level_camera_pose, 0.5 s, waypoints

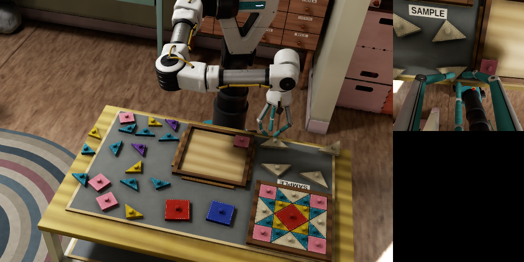R 314 1101 1160, -1 100 0, -80 -1 60, 22, tips 0 -18 200, 15 9 199, -15 9 200. Base. Camera 1992, 3 69 72, 100 -5 0
R579775540499600500420499560022t500500500i500500500m500500500 B500500500

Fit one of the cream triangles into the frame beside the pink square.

R584776540500600500414500551021t500501500
